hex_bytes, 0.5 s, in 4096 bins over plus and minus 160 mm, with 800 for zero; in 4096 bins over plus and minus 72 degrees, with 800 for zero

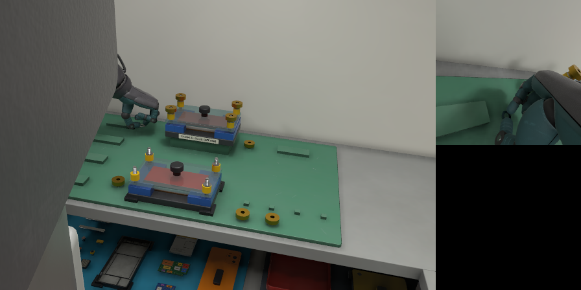R -173 518 1040, 2 100 1, 84 -2 54, 0, tips 18 36 104, 19 58 104, 7 32 77, -8 29 70, -16 30 61. Base. Camera 536, 3 47 88, 100 -5 0

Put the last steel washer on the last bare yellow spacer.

62E71D7227FF7FD88DFFF8008008008008008008018067ED8028067EA7F88027F4800800800
